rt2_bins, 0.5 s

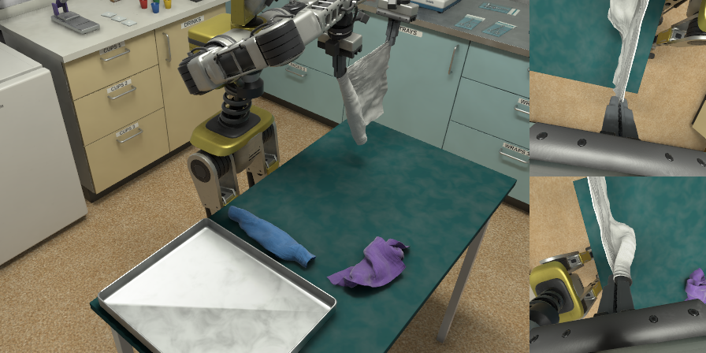R 289 80 342, 1 15 -99, 100 -8 0, 2. L 313 360 342, -2 -10 -100, -100 9 1, 2. Base. Camera 881 -1111 1003, -45 64 -62, 81 58 1

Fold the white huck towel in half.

0 128 131 127 125 128 127 248 128 127 128 130 126 130 249 128 128 128
